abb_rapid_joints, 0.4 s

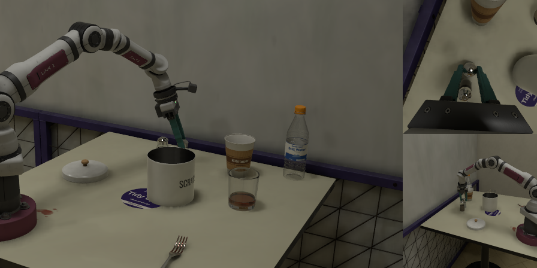R joints 58 60 60 -37 60 -127, 244 -528 826, -14 -31 -94, -90 43 0, 32. Camera -1337 -10 1432, 89 -32 -33, -33 -94 4
MoveAbsJ [58.4,59.6,59.9,-37.5,60.1,-127.2], vmax, fine, tool0;
g_MoveTo 32.4;

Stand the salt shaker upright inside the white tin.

MoveAbsJ [58.6,55.6,60.4,-38.4,64.8,-127.9], vmax, fine, tool0;
g_MoveTo 0.0;
